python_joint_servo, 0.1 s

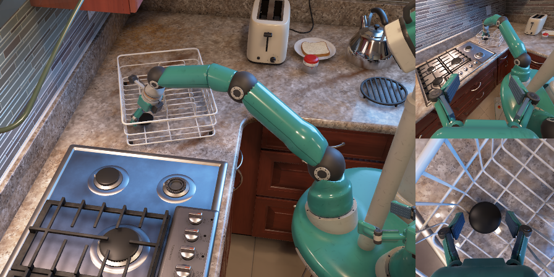R joints 60 35 54 -19 51 -159, 337 -801 954, 10 -39 -91, -97 -25 0, 82. L joints 2 -17 109 50 87 79, 296 107 1291, 5 -94 -35, -99 0 -15, 96. Torso joints 524. Camera 927 401 2058, -43 -60 -68, -81 59 0
right.servo_j([1.048, 0.615, 0.941, -0.332, 0.887, -2.774])
right.gripper.move(0.082)
left.servo_j([0.030, -0.295, 1.911, 0.868, 1.510, 1.373])
left.gripper.move(0.096)
torso.move(0.524)

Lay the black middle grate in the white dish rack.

right.servo_j([1.043, 0.601, 0.924, -0.327, 0.918, -2.782])
left.servo_j([0.032, -0.296, 1.911, 0.869, 1.512, 1.372])
